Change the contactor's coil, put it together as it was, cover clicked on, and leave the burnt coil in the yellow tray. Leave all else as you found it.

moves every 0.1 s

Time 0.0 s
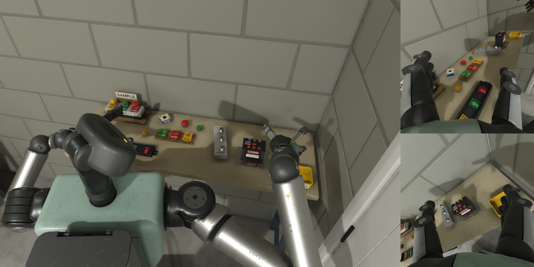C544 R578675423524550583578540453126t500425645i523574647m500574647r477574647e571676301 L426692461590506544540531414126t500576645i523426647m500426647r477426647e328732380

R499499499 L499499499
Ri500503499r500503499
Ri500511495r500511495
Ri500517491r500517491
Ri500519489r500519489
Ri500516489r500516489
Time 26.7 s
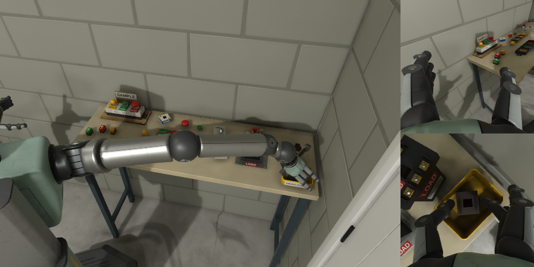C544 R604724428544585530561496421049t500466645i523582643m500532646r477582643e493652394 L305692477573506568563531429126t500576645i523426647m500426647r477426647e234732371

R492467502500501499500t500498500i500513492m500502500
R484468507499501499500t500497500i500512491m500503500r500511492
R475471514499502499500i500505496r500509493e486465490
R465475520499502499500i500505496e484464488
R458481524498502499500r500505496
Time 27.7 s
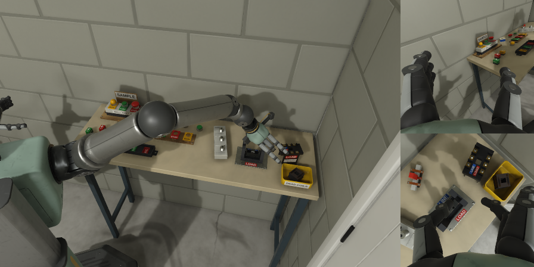C544 R568704448550584522555489417054t500463645i523599633m500535646r477602629e476619388 L305692477573506568563531429126t500576645i523426647m500426647r477426647e234732371

R453498527498502500500i500504496e490487506
R454499527498502500500
R454501528499502499500
R454502527499502499500e501500508
R453502527498502500500i500504496e512513504
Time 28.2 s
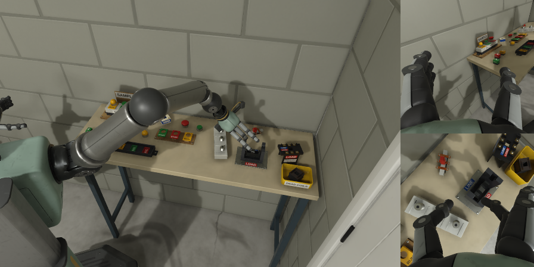C544 R543704463553583516551484415054t500463645i523598633m500535646r477603629e472614392 L304692477573506568563531429126t500576645i523426647m500426647r477426647e234732371

R453503528498502500500e519521507
R454504527499502499500e516518516
R454504528499502499500e508509526
R454504527i500504496
R453505527499501500500
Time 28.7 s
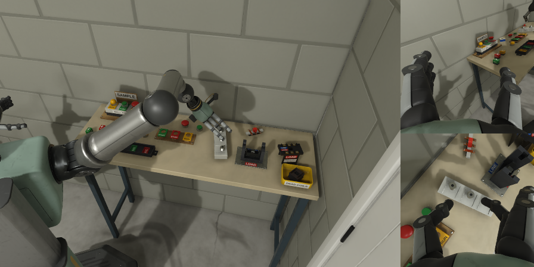C544 R518706479554583512548481414054t500463645i523598633m500535646r477603629e478620402 L305692477573506568563531429126t500576645i523426647m500426647r477426647e234732371

R454506527499502500500e487491543
R454507526e481487546
R454507526499501500500i500504496e476486545
R454508527e475491545
R454508527
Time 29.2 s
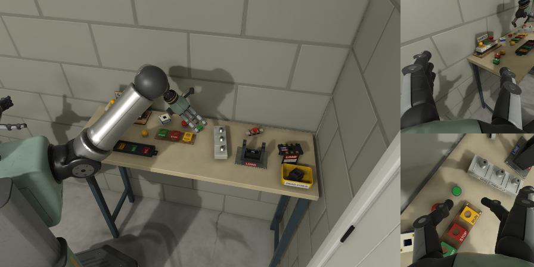C544 R493711493556583509545479413054t500463645i523598633m500535646r477603629e468615425 L304692477573506568563531429126t500576645i523426647m500426647r477426647e234732371

R455509526500500500500
R455509526500501500500i500504496
R456510526
R456511526
R461512523e474508534
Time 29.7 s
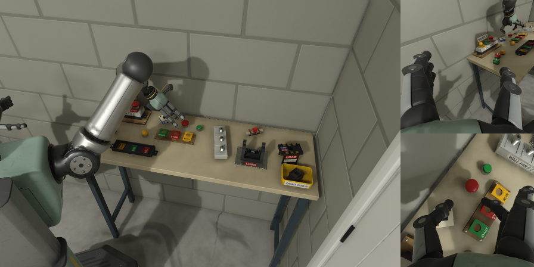C544 R468717508556582508544478413054t500463645i523597634m500535646r477603629e453616447 L304692477573506568563531429126t500576645i523426647m500426647r477426647e234732371

R467512519e477510529
R478511513i500504497e483508521
R487509507
R494504502
Ri500504496
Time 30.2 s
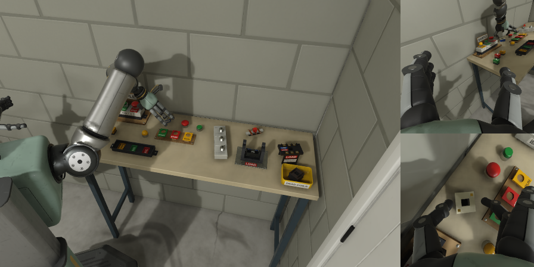C544 R457722515556582508545478413054t500463645i523599632m500535646r477603629e445619456 L304692477573506568563531429126t500576645i523426647m500426647r477426647e234732370

R500499499
Ri500504497
Ri500503498
Ri500503497
hold
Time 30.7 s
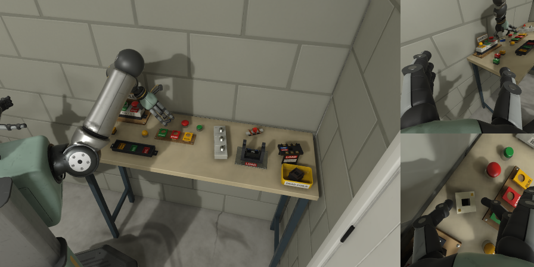C544 R457722515556582508545479413054t500463645i523601631m500535646r477603629e445619456 L304692477573506568563531429126t500576645i523426647m500426647r477426647e234732370

hold
Ri500503497
hold
R501499499
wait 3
R500504498
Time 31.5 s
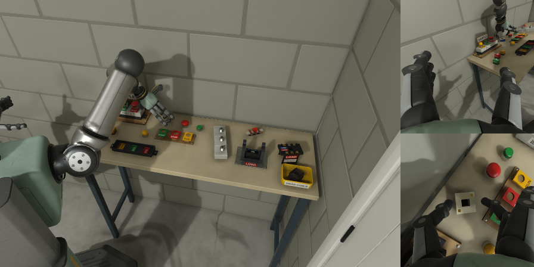C544 R457722515556582509545479413054t500463645i523600632m500535646r477603629e446619456 L304692477573506568563531429126t500576645i523426647m500426647r477426647e234732370

R500509498499500500500t500501500i500503497m500499500
R501512499t500505500m500496500
R500512500
R500510499t500505500i500503497m500496500
R500506499t500505500m500496500
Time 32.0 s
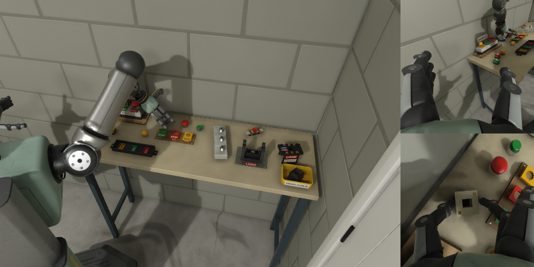C544 R458729515556583508545478413046t500468645i523599632m500531646r477603629e445622459 L304692477573506568563531429126t500576645i523426647m500426647r477426647e234732370

Ri500503497m500496500
Rt500501500m500496500
R500499499m500500501
Rt500506499i500502498m500491498r500498502
Rt500513497i500499501m500482495r500494505
Rt500516496i500496503m500476492
R500498499i500495504r500494505
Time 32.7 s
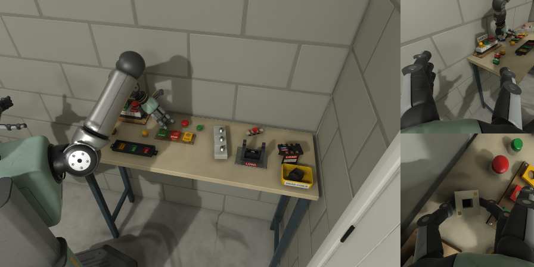C544 R458729515556583508545478413037t500471645i523597634m500526646r477598633e445623459 L304692477573506568563531429126t500576645i523426647m500426647r477426647e234732370

R500492498t500517495i500494504m500477492r500494505
R502484497i500494504m500477493r500493505
R511477492i500495503r500493505
R521474486i500494504r500494504
R531473480500501500500i500494504r500494503
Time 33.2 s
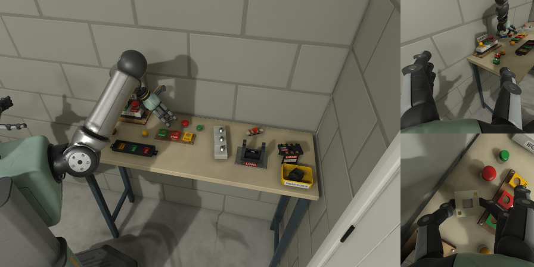C544 R462721512556583508545478413037t500472645i523588640m500526646r477589640e450619453 L304692477573506568563531429126t500576645i523426647m500426647r477426647e234732370

R538473476500502500500
R541475474500503500500i500498501r500496502e520489466
R542477474500503499500r500495503e512486467
R542477474500504499500r500494503e511488468
R543478473500505499500i500499500r500496502e513493469
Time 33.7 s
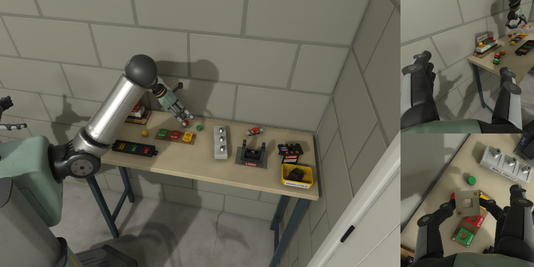C544 R484708499556583505540478411037t500472645i523584643m500526646r477581644e461613434 L304692477573506568563531429126t500576645i523426647m500426647r477426647e234732370

R544481473500506500500e513497471
R544483473500506500500i500498501r500498501
R544483473500507499500i500497502
R543484473499508499500
R544486472499510499500
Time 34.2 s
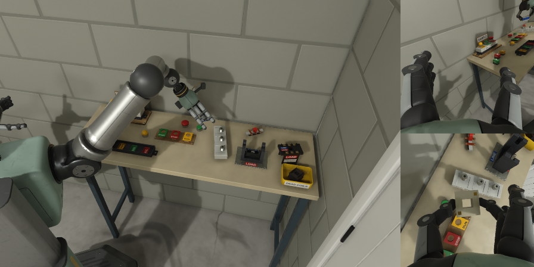C544 R509699485556583498529478407037t500472645i523581644m500526646r477578645e467612419 L305692477573506568563531429126t500576645i523426647m500426647r477426647e234732371

R544488472500510499500i500500499
R545490472500511499500
R546492472500512500500
R546495472500512500500i500498501
R545498472500512499500
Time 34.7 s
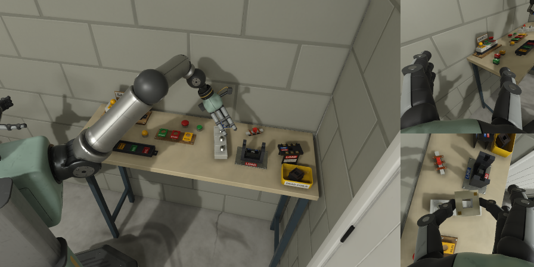C544 R534695471554583486509478403037t500472645i523580644m500526646r477578645e470614415 L305692477573506568563531429126t500576645i523426647m500426647r477426647e234732371

R544503472500512499500
R544508472500512499500
R539516475500512499500e509517515
R533523479500511499500e508518519
R523527486500509499500e509520516
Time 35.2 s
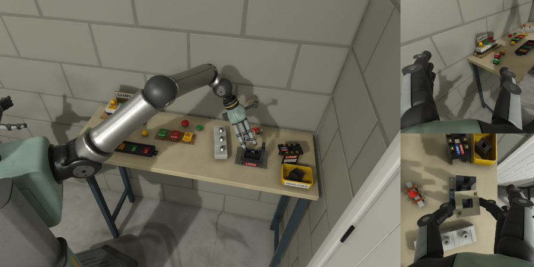C544 R557703458550583475487478403037t500472645i523578645m500526646r477578645e476622421 L305692477573506568563531429126t500576645i523426647m500426647r477426647e234732371

R514528491500507499500
R506524494500505500500
R502517496500503500500
R500508498500502499500
R499502499
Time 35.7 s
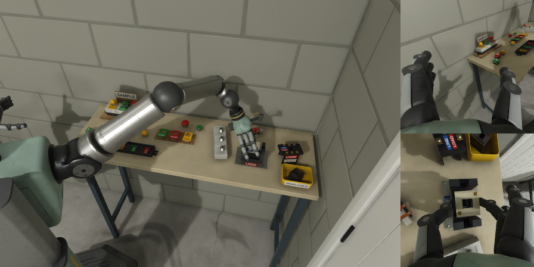C544 R561715455548583470478478405037t500472645i523578645m500526646r477578645e479630426 L305692477573506568563531429126t500576645i523426647m500426647r477426647e234732371

hold
hold
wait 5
R498498499
hold
hold
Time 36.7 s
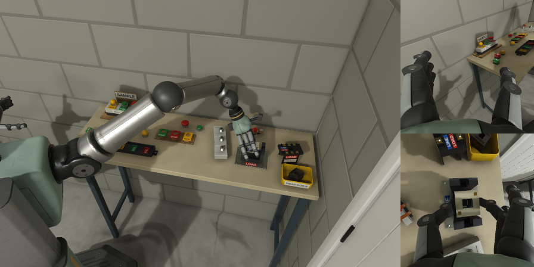C544 R561714455548582470478478405037t500472645i523578645m500526646r477578645e479630426 L305692477573506568563531429126t500576645i523426647m500426647r477426647e234732371

R499498498
hold
R499498499501500500500
R500499500503499500500
R501501500504499500500
R500502499
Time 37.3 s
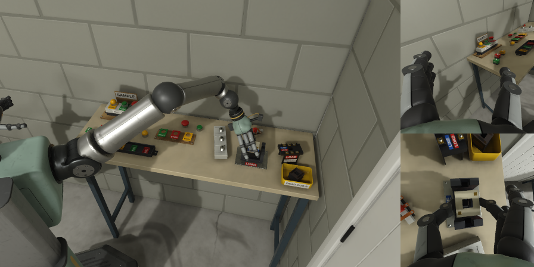C544 R561715456548583473479481404037t500472645i523578645m500526646r477578645e480630423 L305692477573506568563531429126t500576645i523426647m500426647r477426647e234732371

R499504500
R499504500
R499504499
R499504498
R499504498
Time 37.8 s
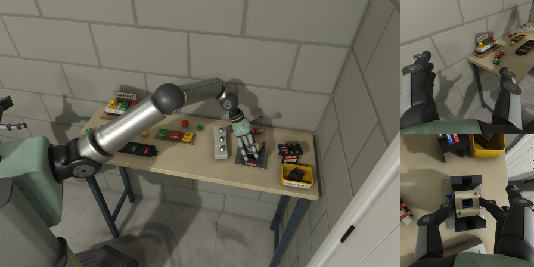C544 R561718456548584473479481404037t500472645i523578645m500526646r477578645e480631423 L305692477573506568563531429126t500576645i523426647m500426647r477426647e234732371

R500504498
R499505499
R499504499
R499504499
R499504499
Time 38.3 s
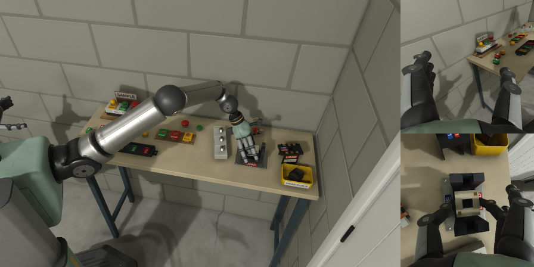C544 R561721456548583473479481404037t500472645i523578645m500526646r477578645e481632424 L305692477573506568563531429126t500576645i523426647m500426647r477426647e234732371

R499504499
R499504499
R499504499
hold
hold
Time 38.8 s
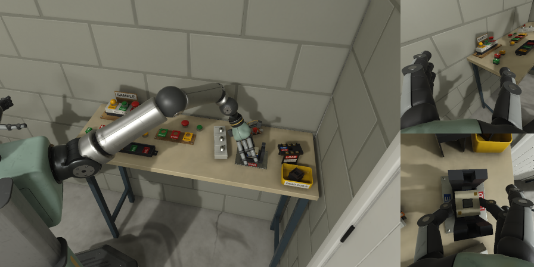C544 R561724456548584473479481404037t500472645i523578645m500526646r477578645e482634424 L305692477573506568563531429126t500576645i523426647m500426647r477426647e234732371

hold
R499499499t500511497m500484495
R499500499t500503499m500496499
Rt500499500m500501500
hold
Rt500499500
Rt500499500m500500499
R500498498t500496500m500503500
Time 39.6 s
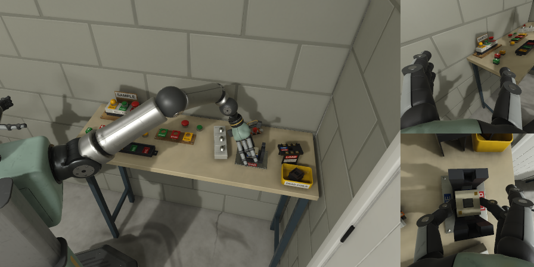C544 R561724456548584473479482404041t500470645i523578645m500529646r477578645e482634424 L304692477573506568563531429126t500576645i523426647m500426647r477426647e234732371

R500490498t500493500i500510495m500506500r500510495
R500480499t500501500i500525484m500500501r500525484
R499475504500497497500t500507500m500494500
R500476511500494494500t500511500m500489500
R503481522501490491500t500511500m500488500
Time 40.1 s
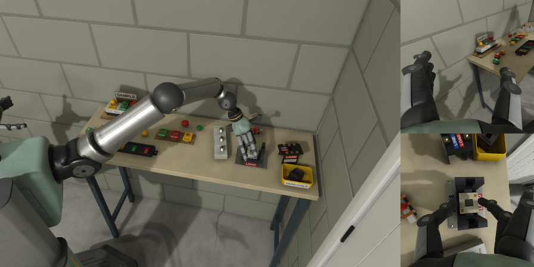C544 R561715458553581475482482403037t500472645i523601631m500527647r477600632e479629423 L304692477573506568563531429126t500576645i523426647m500426647r477426647e234732371

R505486531502487489500t500505499i500500499m500491498r500502498
R506492536504485490500t500500501i500500499m500499500r500502498
R507495537505484491500t500502500m500499500
R507500537506483493500i500501499m500497500
R507504538506483496500t500509497i500499501m500487496r500500499
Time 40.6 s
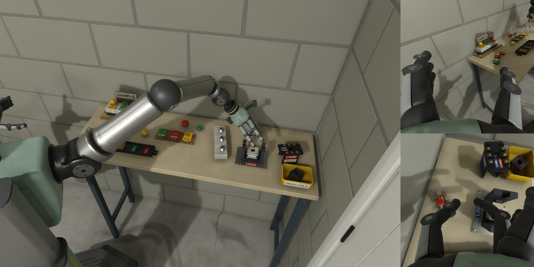C544 R565711478570572498507490401024t500478645i523602629m500519646r477600632e478627424 L305692477573506568563531429126t500576645i523426647m500426647r477426647e234732371

R507508537505484499500t500502500i500501500m500499500r500503497
R507511534504486501500t500504499i500500501m500495499r500503498
R505513523502490502500t500498501i500501500m500505502r500503498
R502512511501494502500r500504496
R500506503r500502498
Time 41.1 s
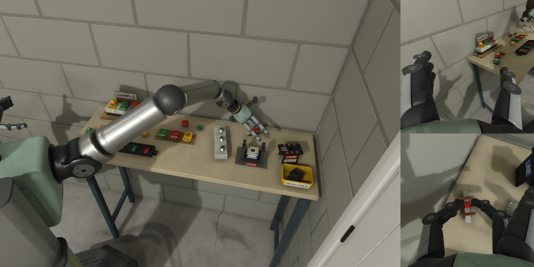C544 R568718494567573517529496404017t500481644i523602630m500516646r477601631e481634426 L305692477573506568563531429126t500576645i523426647m500426647r477426647e234732371

Rt500499501m500502501r500503497
hold
hold
hold
R499504498500501501500
R499510497t500502500m500498500r500502498
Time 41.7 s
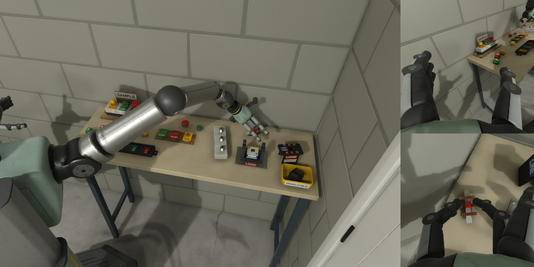C544 R568719494566573517529496404020t500480645i523601630m500518647r477600631e482635426 L304692477573506568563531429126t500576645i523426647m500426647r477426647e234732371

R499513498t500505500m500495500
R500513499t500505500m500495500
R500511498t500505500m500495500r500503497
R499506498t500505500m500495500
R499502499t500501500m500494500
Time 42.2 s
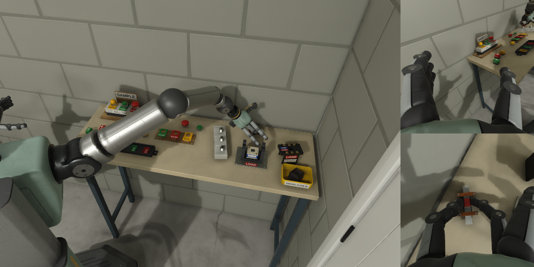C544 R568725494566573517528496404010t500485645i523601630m500513647r477599632e483638427 L305692477573506568563531429126t500576645i523426647m500426647r477426647e234732371

Rt500506497i500500499m500491496r500503498
Rt500511495i500497502m500483491r500499500
Rt500516492i500494505m500476487r500496503
Ri500494505m500477488r500494505
Ri500496503r500494505
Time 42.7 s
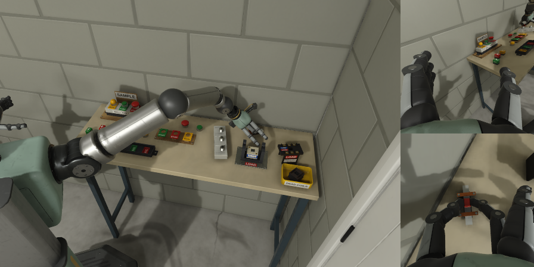C544 R568726494566573517528496404007t500487644i523594637m500511646r477597634e483638427 L305692477573506568563531429126t500576645i523426647m500426647r477426647e234732371

R499493498500501500500i500496502m500477488r500493505
R499484497i500497502r500494504
R498473491501504499500i500496502r500494504
R495466480501509498500i500494503r500494504e495482490
R492465468500514499500
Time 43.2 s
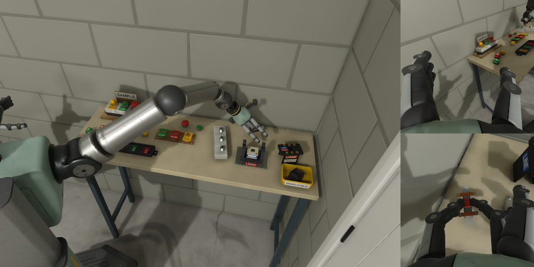C544 R567717490568572512521497402007t500487644i523587641m500511646r477587641e481632424 L305692477573506568563531429126t500576645i523426647m500426647r477426647e234732370

R491467459500517500500i500494503
R490472454500519500500t500515494i500494503r500499500
R489476451500520500500
R490483453500518500500
R491489457500515501500i500498501r500497501
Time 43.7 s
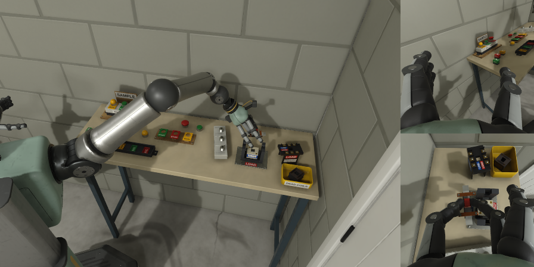C544 R563703466568572490488497401007t500487644i523579645m500511646r477584642e477622416 L304692477573506568563531429126t500576645i523426647m500426647r477426647e234732370

R493497467500510501500
R495504479499506501500r500495502
R497506489499504501500r500496502
R499503496
hold
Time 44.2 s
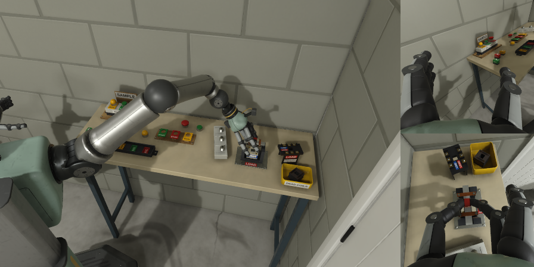C544 R561705456566573482477496403007t500487645i523578645m500511646r477579645e477621413 L305692477573506568563531429126t500576645i523426647m500426647r477426647e234732371

hold
hold
hold
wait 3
R499500498
R499502497500499499500
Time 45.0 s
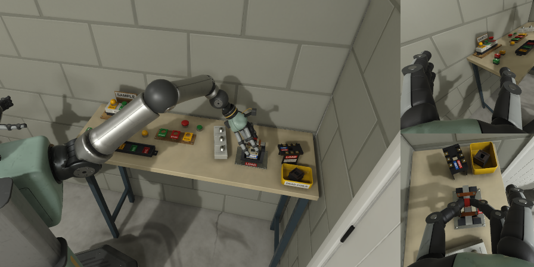C544 R561705456566573481477496403007t500487645i523578645m500511646r477578645e477621414 L305692477573506568563531429126t500576645i523426647m500426647r477426647e234732370

R499503498
R499503499
R499504499
R499505499
R499504499
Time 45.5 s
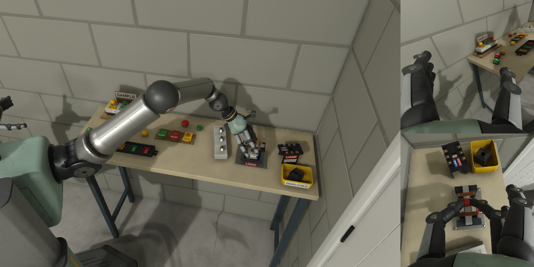C544 R561708455566573482478496403007t500487645i523578645m500511646r477578645e477622414 L305692477573506568563531429126t500576645i523426647m500426647r477426647e234732370

R499504498
R499504498
R500504499
R500504499
R499503499
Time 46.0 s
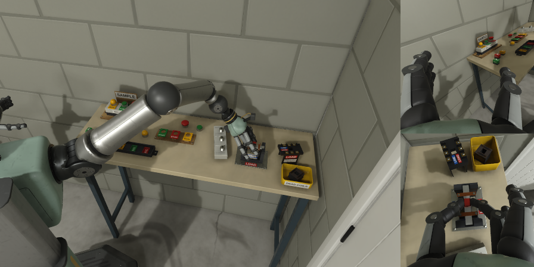C544 R561711455566573482478496403007t500487645i523578645m500511646r477578645e478623414 L305692477573506568563531429126t500576645i523426647m500426647r477426647e234732370

R499501498
hold
hold
R499500499t500513494m500480490
R499502499t500505498m500491497
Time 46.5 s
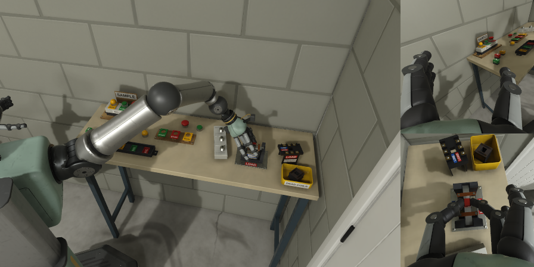C544 R561712455566573482478496403007t500487645i523578645m500511646r477578645e478623414 L304692477573506568563531429126t500576645i523426647m500426647r477426647e234732370

Rt500499500m500500501
Rm500501500
Rt500499500
Rm500500499
R499498499t500498499m500502499
